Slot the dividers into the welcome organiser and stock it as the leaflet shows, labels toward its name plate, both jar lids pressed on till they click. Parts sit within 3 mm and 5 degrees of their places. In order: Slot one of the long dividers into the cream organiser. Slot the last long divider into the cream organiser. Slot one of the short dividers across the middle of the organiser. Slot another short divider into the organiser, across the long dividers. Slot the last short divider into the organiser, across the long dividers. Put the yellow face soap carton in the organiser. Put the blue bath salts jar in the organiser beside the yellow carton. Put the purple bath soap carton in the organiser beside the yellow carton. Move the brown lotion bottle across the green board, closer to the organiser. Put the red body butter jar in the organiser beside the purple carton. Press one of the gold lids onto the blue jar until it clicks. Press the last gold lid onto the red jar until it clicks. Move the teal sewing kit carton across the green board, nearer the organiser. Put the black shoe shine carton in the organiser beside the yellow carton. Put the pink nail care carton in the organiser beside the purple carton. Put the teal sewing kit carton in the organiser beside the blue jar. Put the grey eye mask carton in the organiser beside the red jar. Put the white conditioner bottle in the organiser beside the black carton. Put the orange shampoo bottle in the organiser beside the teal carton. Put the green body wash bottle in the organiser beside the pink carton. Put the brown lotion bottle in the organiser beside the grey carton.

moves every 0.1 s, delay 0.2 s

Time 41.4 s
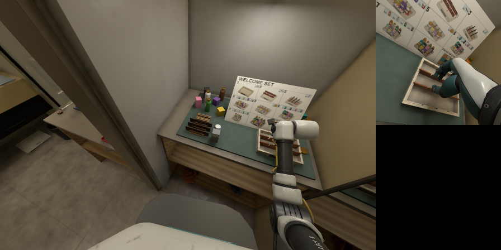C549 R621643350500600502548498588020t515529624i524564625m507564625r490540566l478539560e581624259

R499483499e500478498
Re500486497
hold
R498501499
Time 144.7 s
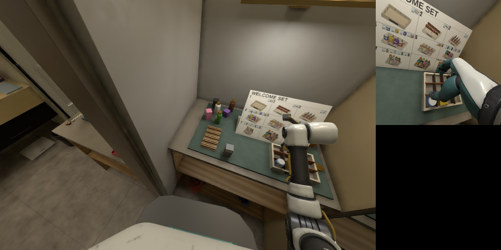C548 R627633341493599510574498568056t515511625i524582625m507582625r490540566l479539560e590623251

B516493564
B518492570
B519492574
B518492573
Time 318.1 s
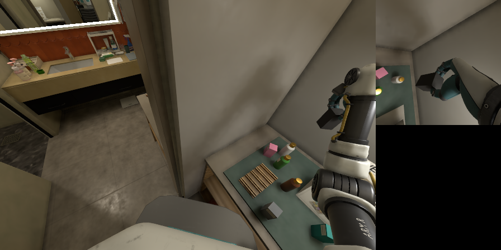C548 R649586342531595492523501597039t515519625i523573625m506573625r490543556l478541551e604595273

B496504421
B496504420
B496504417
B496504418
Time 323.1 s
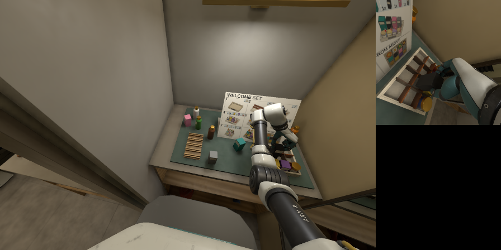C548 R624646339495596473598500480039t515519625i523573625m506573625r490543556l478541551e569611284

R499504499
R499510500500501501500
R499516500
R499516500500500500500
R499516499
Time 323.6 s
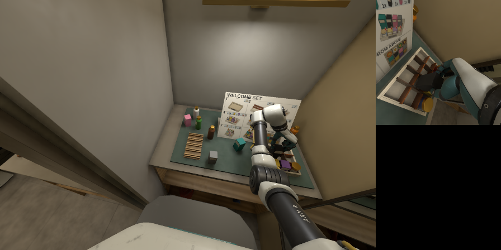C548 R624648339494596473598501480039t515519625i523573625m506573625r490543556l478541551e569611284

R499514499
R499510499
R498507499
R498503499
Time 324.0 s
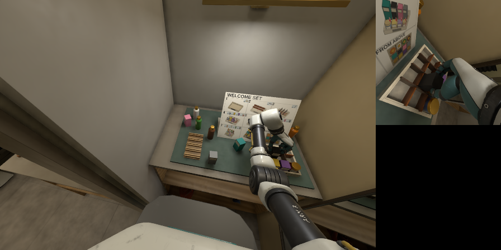C548 R624655339494596472598501480039t515519625i523573625m506573625r490543556l478541551e569611284

hold
hold
Rt501507499i500497500m499497500
Rt500502500i500499500m500499500
Rt500499500i500501500m500501500
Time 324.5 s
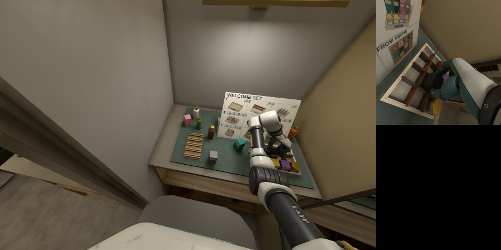C548 R624657339494596473598501480039t515519625i523573625m506573625r490543556l478541551e568612284

Rt500497500i500503500m501503500
Rt500495500i500505500m500505500
Rt500492500i500508500m500508500r500498504l501499504
Rt500495500m500506500r500499504l500499503
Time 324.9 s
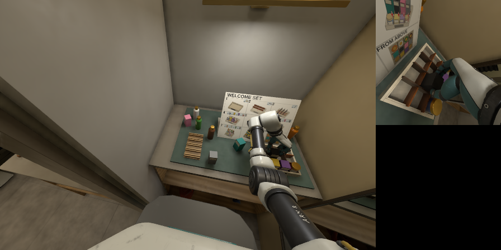C548 R624657339494596473598501480045t514516625i524576626m507576625r490543556l478541551e568612284

R499498499r500498506l501498505
Rr500500504l500499503
Rr500501503l500500503
Rr500500502l500500503
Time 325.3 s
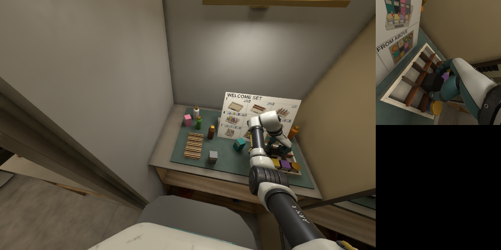C548 R624657339494596473598501480056t514511625i524582626m507582625r490541561l478539555e568612284

Rr500500502l501500502
hold
Rr500499501l501500501
R499497499r500499501
R499490499
R498481500501500500500r500500501
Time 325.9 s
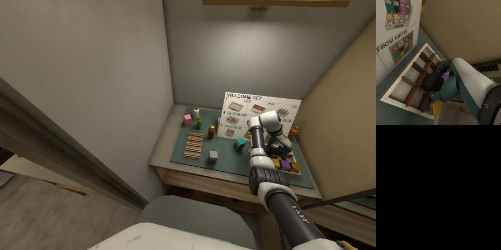C548 R624657339494596473598501480056t514511625i524582626m507582625r490541565l479539559e568612284

R493472505505501500500
R487466511511503499500
R477467517516506497500
R469471519518508495500
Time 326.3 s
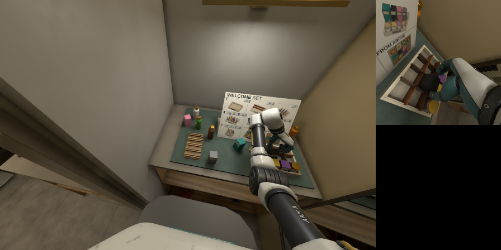C548 R623652340494597475598501480056t514511625i524582626m507582625r490541566l479539559e568612283

R470479516515508494500
R476485512511507495500
R487492506506504497500
R495496502
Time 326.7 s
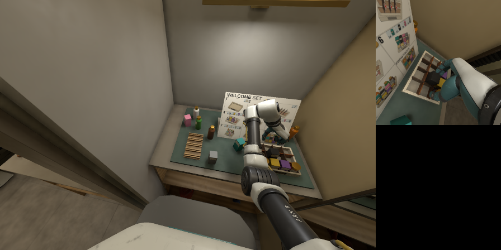C548 R613640348499600499595501470056t514511625i524582626m507582625r490541566l479539559e560613284

hold
hold
hold
R498498499 B500500503
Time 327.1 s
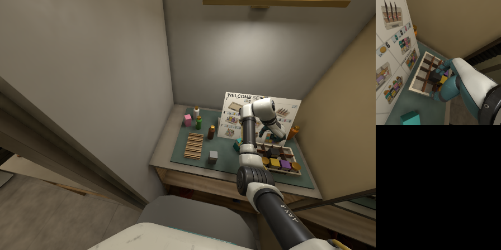C548 R611639349501600503595500468056t514511625i524582626m507582625r490541566l479539559e559613284

B500500511
B500500523
B500500535
B499500547
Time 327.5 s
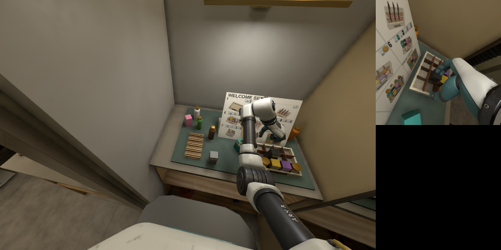C548 R611639349500600503595500468056t514511625i524582626m507582625r490541566l479539559e559613284

B499500557
B500500566
B500500572
B499500575
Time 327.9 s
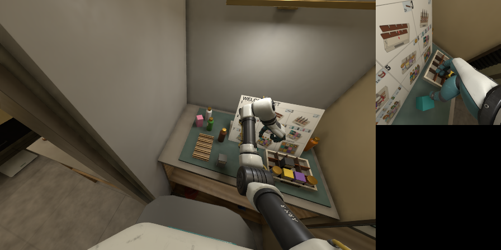C548 R611639349500600502595500468056t514511625i524582626m507582625r490541566l479539559e559613284

B499500578
B499500578
B499500575
B500500572
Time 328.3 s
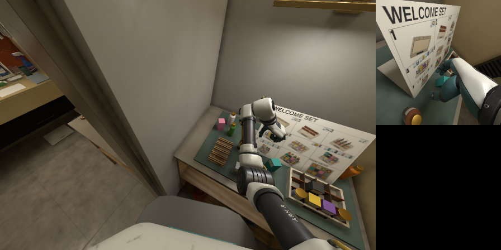C548 R611639349500600502595500468056t514511625i524582626m507582625r490541566l479539559e559613284

B500499564
B499499556
B499500548
B500500535
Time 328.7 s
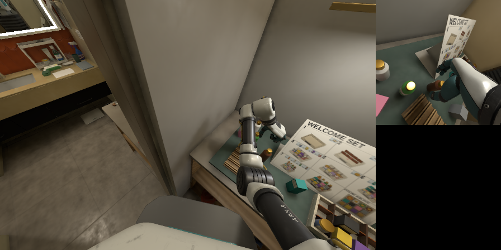C548 R611639349501600502595500468056t514511625i524582626m507582625r490541566l479539559e559613284

B500500524
B500500512
hold
hold
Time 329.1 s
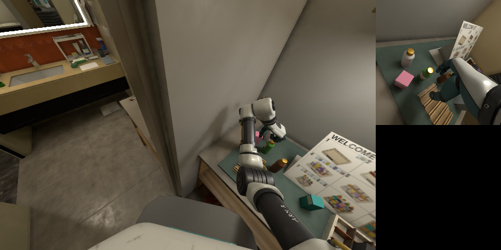C548 R611639349501600502595500468056t514511625i524582626m507582625r490541566l479539559e559613284

R500501512503502499500 B500500500
R501505527505504498500
R504515538508505497500
R508523538510503496500
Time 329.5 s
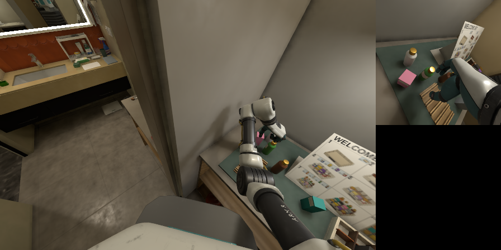C548 R611639351501600504594500467056t514511625i524582626m507582625r490541566l479539559e559613285

R510526529510501496500
R510522516508500497500
R507513506505499498500
hold
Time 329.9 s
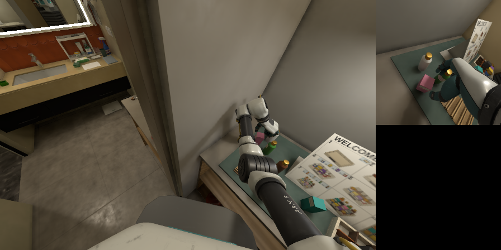C549 R614648365506599514593500463056t514511625i524582626m507582625r490541566l479539559e560604292

hold
hold
hold
R499506500
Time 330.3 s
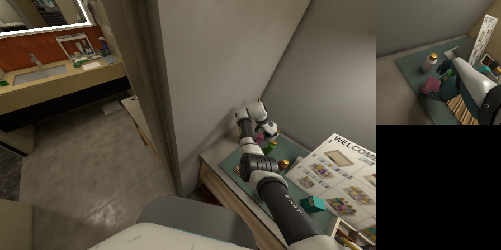C548 R616652367507598519593500463056t514511625i524582626m507582625r490541566l479539559e561604292

R499514499
R499517499
R499515499
R499508499
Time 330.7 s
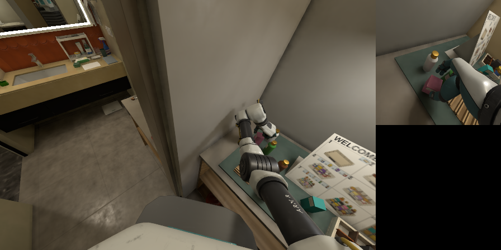C548 R616656368507598519593500463056t514511625i524582626m507582625r490541566l479539559e561604292

hold
hold
Rt501505500i500495500m500495500
hold
Rt500505500i500495500m500495500
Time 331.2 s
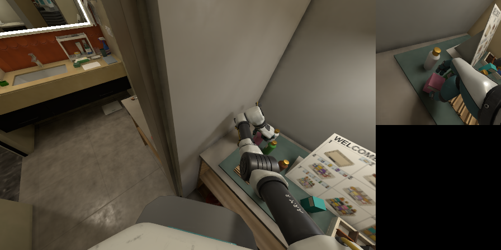C548 R616659368507598519593500463056t514511625i524582626m507582625r490541566l479539559e561604292

Rt500504500i500495500m500495500
Rt500504500i500495500m500495500
Rt500504500i500494500m500495500
Rt500505500i500494500m500495500
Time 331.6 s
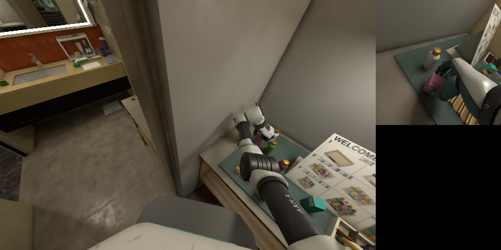C548 R616659368507598519593500463044t515517625i524576626m507576625r490541566l479539559e561604292

Rt500500499i500497500m500499500
Rt500505499i500498499m500498499
Rt501510498i500497499m500497498r500500497l500500497
hold
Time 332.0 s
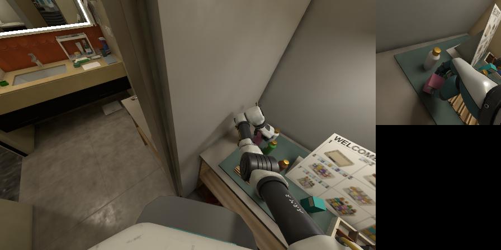C548 R616659368507598519593500463039t515518624i524571626m507572626r490541566l479539559e561604292

Rt501510499i499496499m500496499r500500497l501500497
Rt501509499i499495499r500500497l501501498
Rl501501498
Rr500500497l500500498
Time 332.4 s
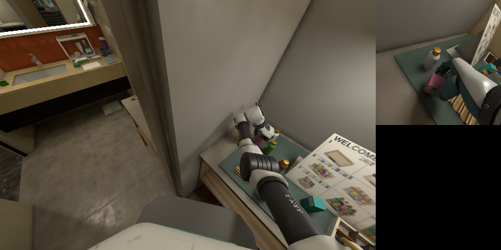C548 R616659368507598519593500463037t515520624i524572625m507572625r490541563l479539557e561604292

Rl500500498
R499494499r500501497l500500498
R500486499
R503475499501497500500r500501498l500501498
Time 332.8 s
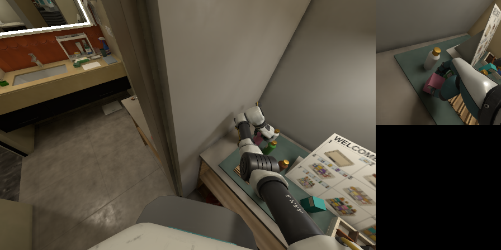C548 R616659368507598519593500463037t515520624i524571625m507572625r490541559l479540553e561604292

R509464499501491501500
R515454496502484503500
R519447493502478503500r500501499l500501499
R519444487502474502500
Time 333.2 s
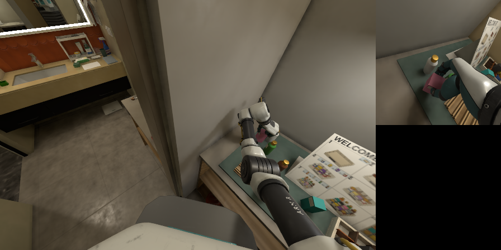C549 R619646367503598521597503474037t515520624i524571625m507572625r490542557l478541552e563607289

R517444480501472501500
R515447475501472500500
R514448473501472499500
R511455475501475499500
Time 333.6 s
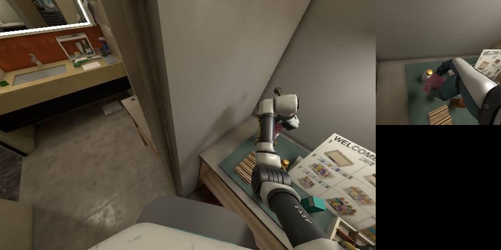C548 R626628362494597522600505506037t515520624i524571625m507572625r490542556l478542551e570611283

R508465479501480499500
R505476486501487500500
R501488493500494500500
hold
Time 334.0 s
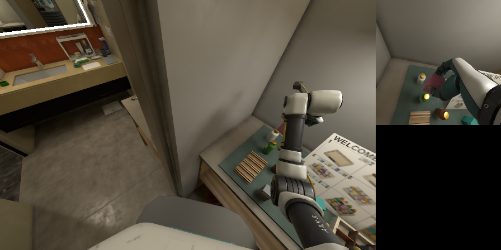C548 R630612353489597521593503537037t515520624i524571625m507572625r490542556l478542551e583612276

hold
hold
B500500499
B498501492
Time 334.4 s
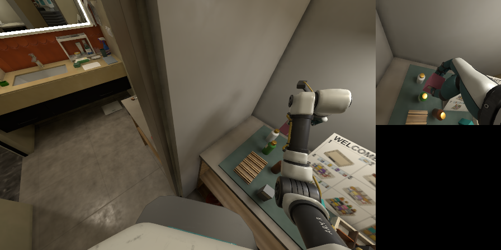C548 R630611352488597520592503539037t515520624i524571625m507572625r490542556l478542551e586611274

B495502480
B492504465
B488506452
B485507440
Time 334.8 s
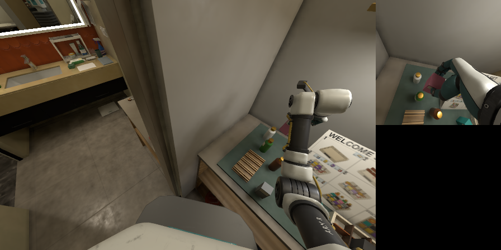C549 R630611352488597520592504539037t515520624i524571625m507572625r490542556l478542551e586611274

B484508433
B483509427
B483509425
B483509427
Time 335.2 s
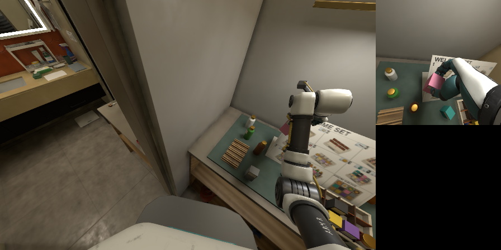C548 R630611352488597520592503539037t515520624i524571625m507572625r490542556l478542551e585612277

B484508432
B486507440
B488506451
B491504465
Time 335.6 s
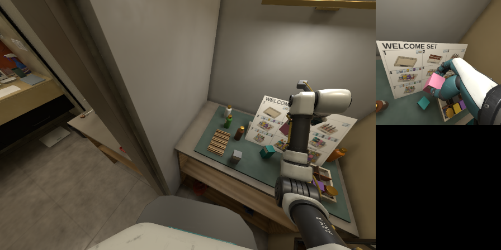C548 R630611353488597521592503539037t515520624i524571625m507572625r490542556l478542551e586611277

B495502479
hold
hold
hold
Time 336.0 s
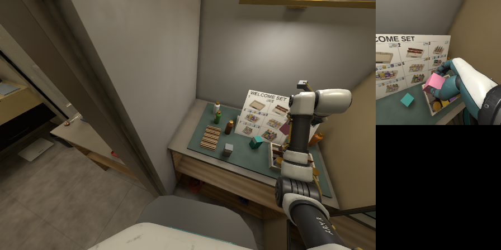C548 R630610353488597521592503539037t515520624i524571625m507572625r490542556l478542551e587611275

hold
hold
hold
hold
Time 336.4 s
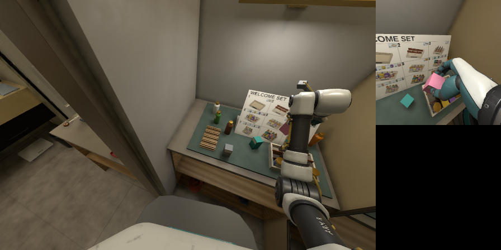C548 R630611352488597520592503539037t515520624i524571625m507572625r490542556l478542551e586611274

hold
hold
hold
hold
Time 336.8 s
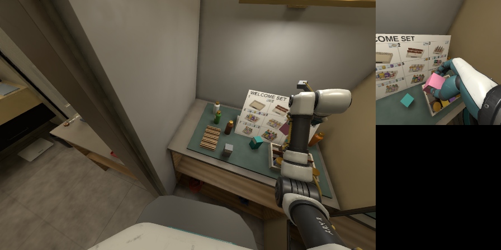C548 R630611352488597520592503539037t515520624i524571625m507572625r490542556l478542551e586611274

R509504495500494499500
R521512491499486499500
R534520485499479498500
R538524481499475498500
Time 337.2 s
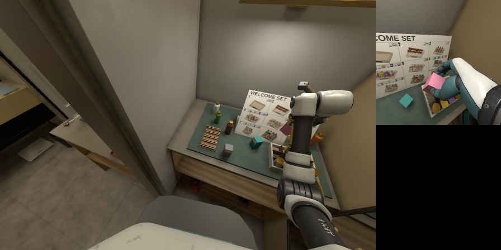C548 R633612351487597519590503544037t515520624i524571625m507572625r490542556l478542551e588611273

R538525477500473498500
R534524474500472499500
R530525470501472499500
R525526467501473499500
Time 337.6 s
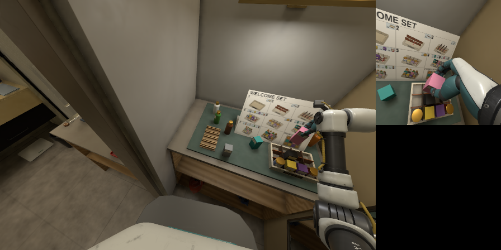C548 R647623344484598513570502571037t515520624i524571625m507572625r490542556l478542551e604609256

R521533469501476499500
R516538476501481499500
R509538486501489500500
R503529494
